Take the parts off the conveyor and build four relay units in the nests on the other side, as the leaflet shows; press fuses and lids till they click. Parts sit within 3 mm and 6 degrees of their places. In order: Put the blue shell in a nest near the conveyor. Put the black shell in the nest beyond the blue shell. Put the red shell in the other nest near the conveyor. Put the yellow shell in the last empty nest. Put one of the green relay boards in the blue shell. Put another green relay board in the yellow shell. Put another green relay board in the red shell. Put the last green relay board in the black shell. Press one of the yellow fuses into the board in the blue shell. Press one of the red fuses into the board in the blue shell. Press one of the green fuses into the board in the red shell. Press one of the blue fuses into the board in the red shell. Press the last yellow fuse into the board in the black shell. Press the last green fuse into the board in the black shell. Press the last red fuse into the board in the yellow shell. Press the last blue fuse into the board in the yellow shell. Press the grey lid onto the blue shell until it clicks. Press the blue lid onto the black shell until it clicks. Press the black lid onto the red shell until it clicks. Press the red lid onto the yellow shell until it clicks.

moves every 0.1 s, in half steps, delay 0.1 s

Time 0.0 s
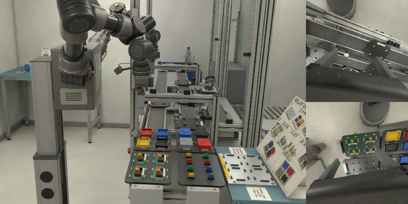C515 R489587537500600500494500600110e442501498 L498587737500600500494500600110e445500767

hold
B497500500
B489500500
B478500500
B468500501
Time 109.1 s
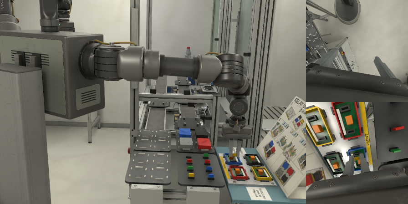C515 R585642560500600500400500505018e561545512 L390545649500600500416500554110e327467634

hold
hold
R501508498498500499500
R500516497496500499500
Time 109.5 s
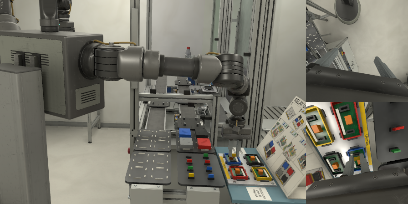C515 R585643560500600500400500505018e561545512 L390545648500600500416500554110e327467634

R498518499
R500514500
R503514500
R503518500
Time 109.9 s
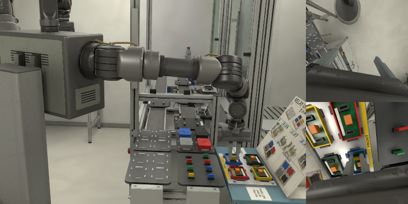C515 R585646560500600498400500505018e560547514 L390545648500600500416500554110e327467634

R503524500
R506526499
R506522499
hold
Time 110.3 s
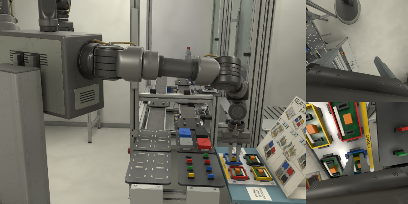C515 R585647560500600498400500505018e560548515 L389545648500600500416500554110e327467634

hold
hold
R506526499
R506532499
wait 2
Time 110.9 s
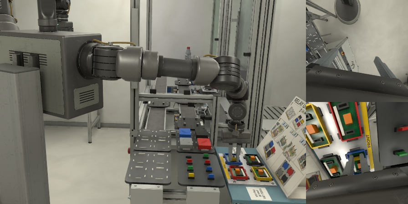C515 R585647560501600499400501505018e560548515 L389545648500600500416500554110e327467634

hold
R504518498e500498503
R503508497499500502510
R501506498499500502508
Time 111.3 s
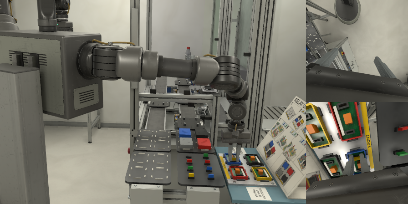C515 R585647560501600499400501505018e560548515 L389545648500600500416500554110e327468634

R501506498
hold
R497504497
R497494497
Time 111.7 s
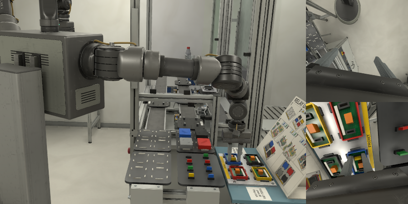C515 R586647560500600498400500505028e560547515 L390545648500600500416500554110e327467634

R497480497
R493450499
R478432495
R443446487
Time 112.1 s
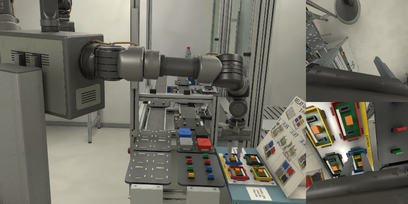C515 R585642560500600498400500505026e561544513 L390545649500600500416500554110e327467634

R410472480502500501503
R394490477
R391498477502500501500e498496462
R391502477
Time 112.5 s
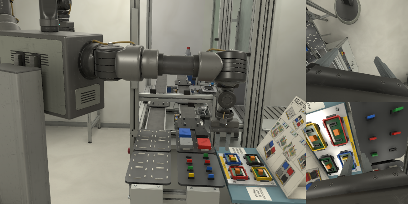C515 R569634556500600499400500505029e560541502 L390545648500600500416500554110e327467634

R394502477
R406502479502498501500
R417504481
R441516487
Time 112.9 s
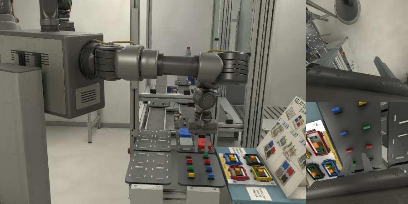C515 R547634551501600500400501504029e560542498 L390545649500600500416500554110e327467634

R462526492
R483526496
R493518499
R500510500
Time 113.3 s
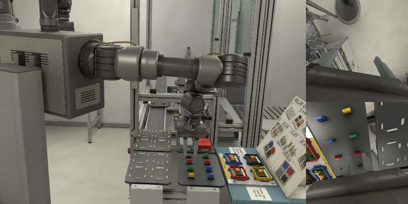C515 R538638549500600500400500504029e560544499 L390545648500600500416500554110e327467634

hold
R498500499
hold
hold
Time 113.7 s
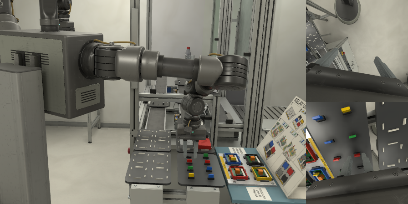C515 R538640549500600500400500504029e560545499 L390545648500600500416500554110e327467634

R500510500
R500520500
R500524500
R500520500
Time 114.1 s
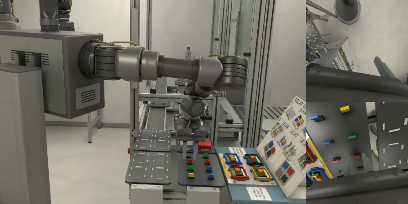C515 R538642549500600500400500504029e560546499 L390545648500600500416500554110e327467634

R500512500
R500504500
hold
R498500499500502500471
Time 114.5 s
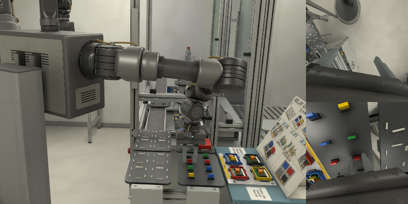C515 R538645549500600500400500504029e560547500 L390545648500600500416500554110e327467634

hold
R500500500500500500500
hold
hold
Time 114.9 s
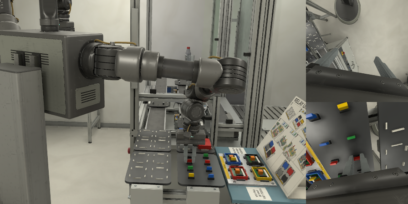C515 R538645549500600500400500505018e560547500 L390545648500600500416500554110e327467634

hold
R500498500
R500490500
R502478501
R511458506
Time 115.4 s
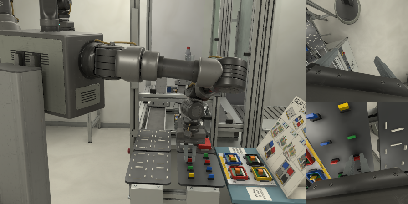C515 R538643549500600500400500505018e560547500 L390545648500600500416500554110e327467634

R525446513e501468498
R552460525
R577482538
R591496547
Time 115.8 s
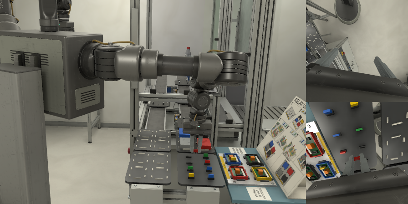C515 R546634553500600500400500505018e560542499 L390545648500600500416500554110e327467634

R595500548
R595500548
R592500545
R588498544e501494558
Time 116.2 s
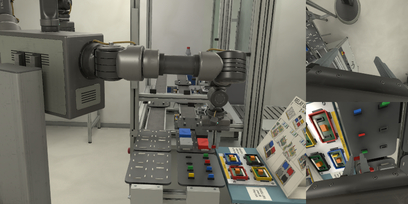C515 R568634564499600500400499505018e561541510 L390545649500600500416500554110e327467634

R585500542e502494564
R570510535
R555522528
R536532517
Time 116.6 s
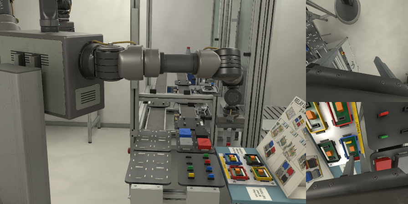C515 R582636572499600500400499505018e560541519 L390545649500600500416500554110e327468634

R518536507
R504528501
R500516500
hold
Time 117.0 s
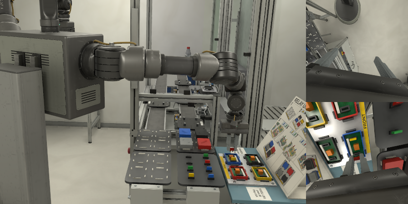C515 R586642573500600500400500505018e559545525 L390545648500600500416500554110e327468634

hold
R500500500
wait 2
R500504500497502500500
R498506499494502501500
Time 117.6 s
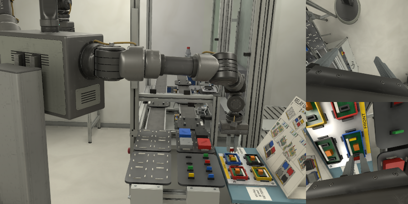C515 R586642573500600500400500505018e559546526 L390545649500600500416500554110e327468634

R500506500494500501500
R500506500496500499500
R500508500
R498508499
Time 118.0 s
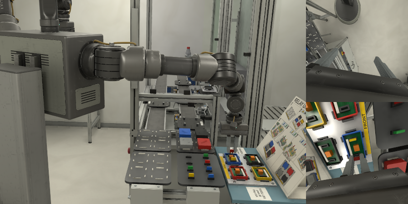C515 R586644573500600497400500505018e559547529 L390545649500600500416500554110e327468634

R498508499
R500510500
R500516500
R503520500
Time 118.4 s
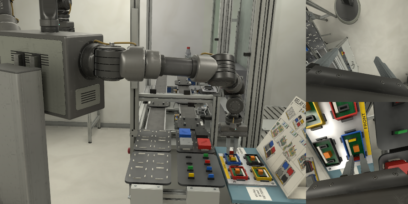C515 R586646573500600496400500505018e558548530 L390545648500600500416500554110e327468634

R504524498
R506528499
hold
R504522498
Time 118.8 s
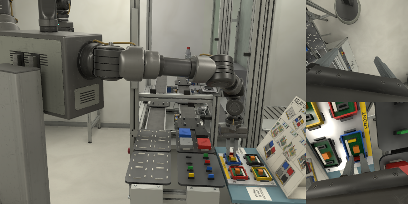C515 R586647573500600496400500505018e558549530 L389545648500600500416500554110e327468634

R504522498499500502500
hold
hold
R506528499
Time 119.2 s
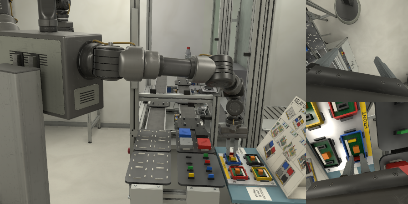C515 R586647573500600496400500505018e558549531 L389545648500600500416500554110e327468634

R506532499
R506534499
hold
hold
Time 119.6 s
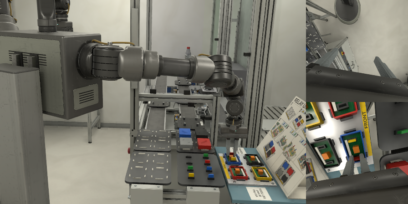C515 R586647573500600497400500506018e558550531 L388545648501600500416500554110e327468634

R504520498
R503508497499500502510
R501506498499500502508
hold
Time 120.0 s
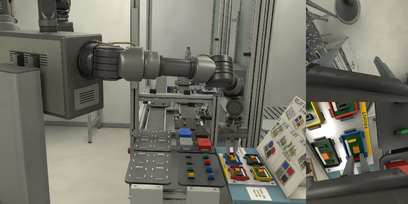C515 R586647573500600496400500505018e558549530 L389545648500600500416500554110e327468634

hold
R498504499
R500494497
R500478497
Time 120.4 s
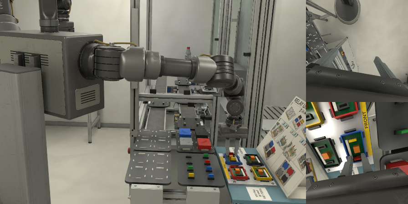C515 R586647573500600496400500505026e558549530 L390545648500600500416500554110e327468634

R494450495
R482432485e508456460
R453446463e511460434
R425470440503500500503e510478407 Le500498500
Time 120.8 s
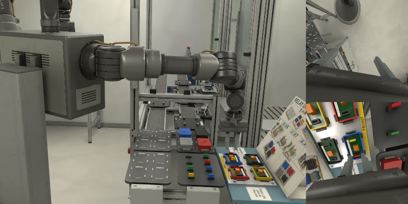C515 R584636571500600496400500505026e560541521 L390545649500600500416500554110e327468633

R411490429
R409496427
R411504429502498501500
R410502430
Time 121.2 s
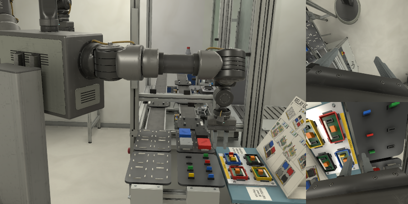C515 R568634558501600497400501505029e561541505 L390545648500600500416500554110e327467634

R410502430502498501500
R411502432
R419502438502500501500
R434506448
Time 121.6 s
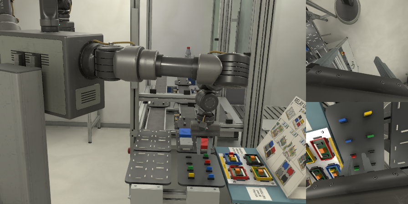C515 R549634543501600499400501504029e558542490 L390545649500600500416500554110e327467634

R451516462500500503500
R468524476e498502490
R485526487
R495518496
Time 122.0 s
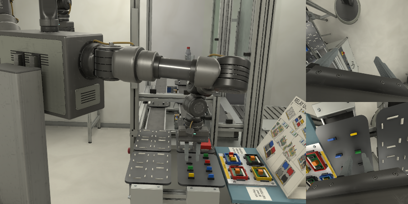C515 R538637535500600500400500504029e557543484 L390545648500600500416500554110e327467634

R498510499
hold
R500500500
hold
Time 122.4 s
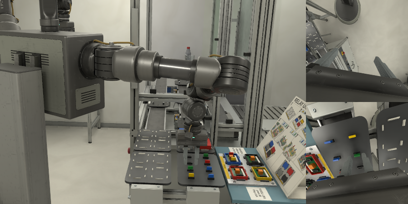C515 R537640534500600500400500504029e557544484 L390545649500600500416500554110e327467634

R500502500
R500510500
R500518500
R500522500
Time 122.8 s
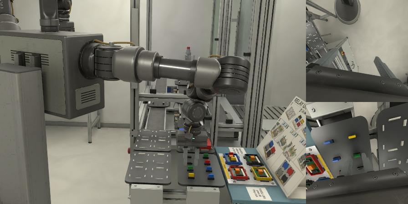C515 R537641534500600499400500504029e557544484 L390545648500600500416500554110e327467634

R500522500
hold
R500504500
hold
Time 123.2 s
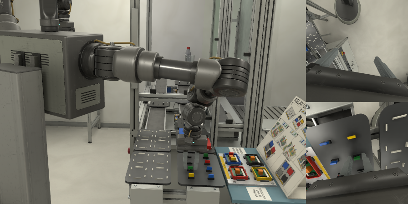C515 R537645534500600500400500504029e557546485 L390545648500600500416500554110e327467634

R498500499500500500471
hold
hold
hold
hold
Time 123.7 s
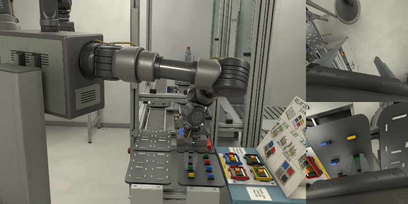C515 R537645534500600500400500504018e557546485 L390545648500600500416500554110e327467634

hold
R500494500
R500482500
R509466502
R525450505
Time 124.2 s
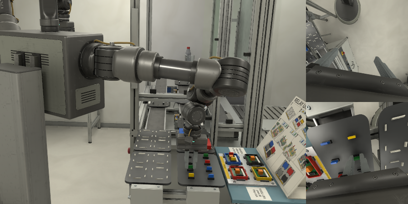C515 R537643534500600500400500504018e557545485 L390545648500600500416500554110e327467634

R552452509
R582474514
R602492517
R612500518
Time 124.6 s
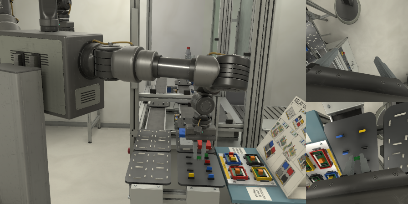C515 R548634536499600500400500504018e556542481 L390545648500600500416500554110e327467634

R610500518
R605500517500502497500
R594504515e512494539
R582512514
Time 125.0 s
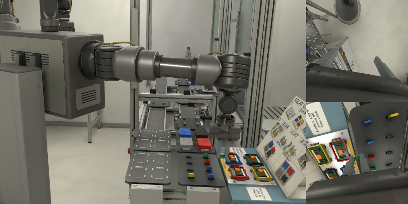C515 R571634540499600500400499505018e558542486 L390545648500600500416500554110e327467634

R561522511
R535534505
R514534502
R504526501
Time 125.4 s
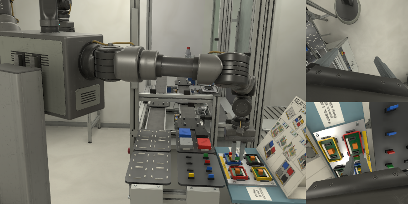C515 R584639542500600499400500505018e559543494 L390545649500600500416500554110e327468634

R500514500
hold
R498500499
hold
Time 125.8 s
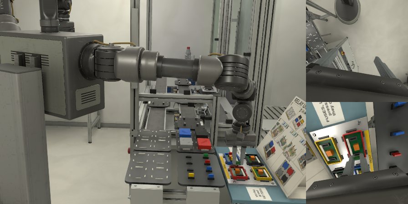C515 R585642542500600499400500505018e560544496 L390545648500600500416500554110e327468634

hold
R500508500
R498514499
R498514499
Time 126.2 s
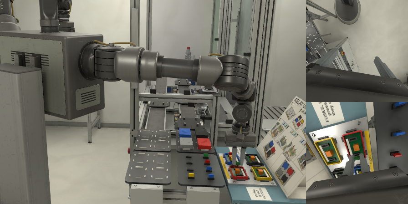C515 R585644542500600499400500505018e560544496 L390545648500600500416500554110e327468634

R500512500
R500514500
R500516500
R501522498
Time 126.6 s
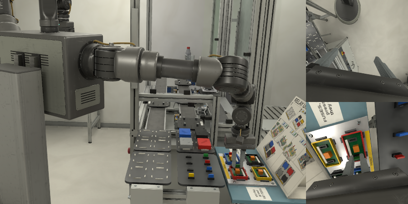C515 R585646542500600500400500505018e560545496 L390545648500600500416500554110e327468634

R503526500
R503522500
hold
hold
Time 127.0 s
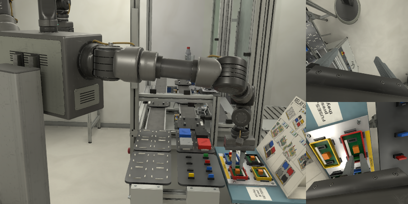C515 R585647542501600500400501505018e560546497 L389545648500600500416500554110e327468634

R501510498
R501504498502500501510
R501504498502500501508
hold
hold
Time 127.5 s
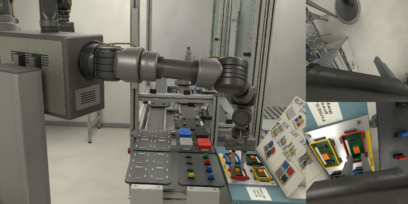C515 R585647542500600500400500505027e560546496 L390545648500600500416500554110e327468634

R498500499
R500492500
R500480500
R496456499
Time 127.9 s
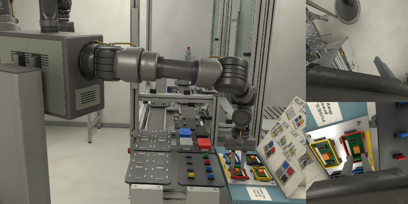C515 R585647542500600500400500505026e560546496 L390545649500600500416500554110e327468634

R485440496
R455446489
R424464479499500502503
R411484473e490492453
